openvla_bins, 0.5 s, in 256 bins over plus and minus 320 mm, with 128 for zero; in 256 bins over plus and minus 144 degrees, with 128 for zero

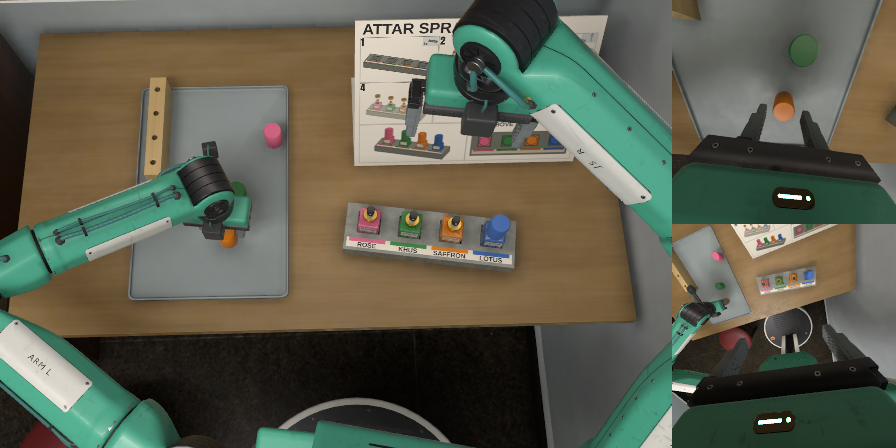R 147 -107 861, 0 31 95, 99 10 -3, 110. L -199 10 1345, 0 32 95, 100 8 -3, 50. Base. Camera 1344, 0 -32 -95

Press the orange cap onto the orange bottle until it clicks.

128 128 128 128 128 128 255 128 132 139 128 128 128 116 128 128 128
